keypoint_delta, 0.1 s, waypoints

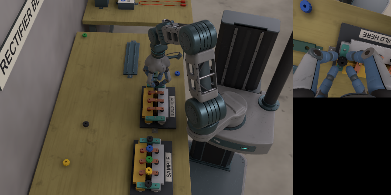R 57 1049 1041, -1 100 0, -55 -1 -84, 33, tips 0 -26 157, 26 0 157, 0 26 157, -26 0 158. Base. Camera 1122, 1 75 67, 100 -1 0

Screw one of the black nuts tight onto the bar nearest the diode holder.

R500502500467500513533500487t500500500i499500500r501500500 B500500500
